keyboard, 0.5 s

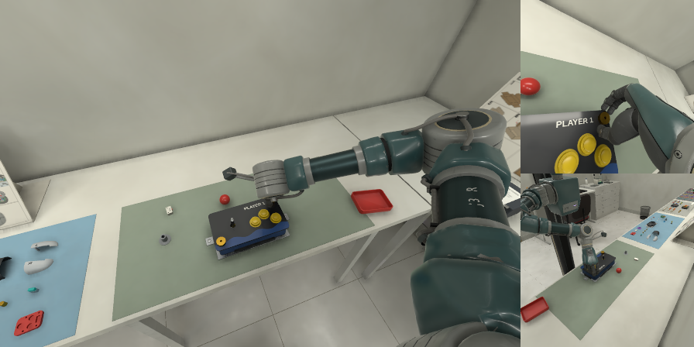R 32 542 420, 0 100 -1, 24 1 97, 28, tips 14 25 124, 24 68 125, 6 68 125, -10 42 56, -22 41 52. Base. Head -20 46. Camera 606, 0 72 70, 100 0 0

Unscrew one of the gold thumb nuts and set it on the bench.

> s1 e63 thumb 1 0 0 ring 0 0 5 little 1 -1 5
